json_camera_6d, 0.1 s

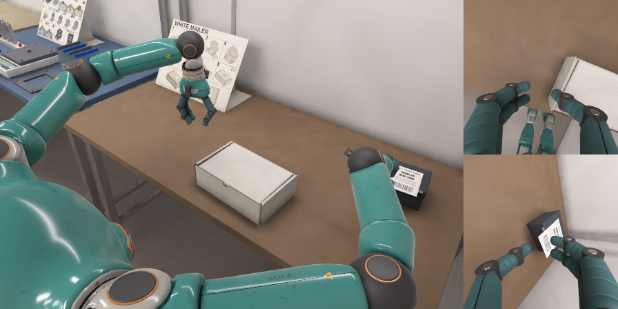R 392 63 905, 51 19 84, 56 -81 -16, 29, tips 0 -24 145, 12 23 146, -12 23 146. L -103 -106 1054, 2 76 65, 91 26 -32, 33, tips 0 26 145, 12 -24 146, -12 -25 147. Base. Camera 1577, 1 -80 -60
{"right": {"position": [0.392, 0.063, 0.905], "rotation": [-0.653, -0.556, 0.515, 0.564, -0.810, -0.160], "gripper": 0.029, "thumb": [0.000, -0.024, 0.145], "index": [0.012, 0.023, 0.146], "middle": [-0.012, 0.023, 0.146]}, "left": {"position": [-0.103, -0.106, 1.054], "rotation": [0.413, -0.601, 0.684, 0.911, 0.259, -0.322], "gripper": 0.033, "thumb": [0.000, 0.026, 0.145], "index": [0.012, -0.024, 0.146], "middle": [-0.012, -0.025, 0.147]}, "base": [0.000, 0.000, 0.000]}

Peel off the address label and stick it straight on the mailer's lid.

{"right": {"position": [0.421, 0.074, 0.892], "rotation": [-0.754, -0.437, 0.490, 0.436, -0.892, -0.124], "gripper": 0.030, "thumb": [0.000, -0.024, 0.145], "index": [0.012, 0.023, 0.147], "middle": [-0.012, 0.023, 0.147]}, "left": {"position": [-0.103, -0.106, 1.053], "rotation": [0.412, -0.602, 0.684, 0.911, 0.259, -0.321], "gripper": 0.033, "thumb": [0.000, 0.025, 0.145], "index": [0.012, -0.025, 0.146], "middle": [-0.012, -0.024, 0.147]}, "base": [0.000, 0.000, 0.000]}
